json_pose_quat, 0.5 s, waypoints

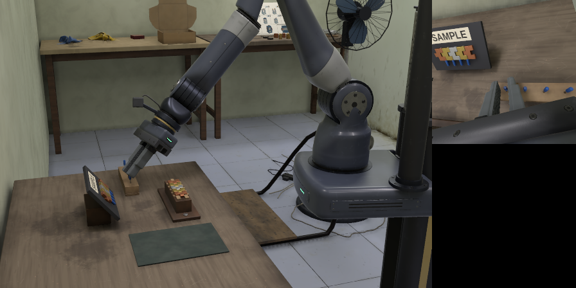R 592 118 56, 61 35 -71, 50 -87 0, 15. Camera 454 1231 490, -5 -95 -32, -100 6 0
{"arm": {"position": [0.592, 0.118, 0.056], "rotation": [0.098, -0.895, -0.237, -0.366], "gripper": 0.015}}

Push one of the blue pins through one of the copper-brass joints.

{"arm": {"gripper": 0.003}}
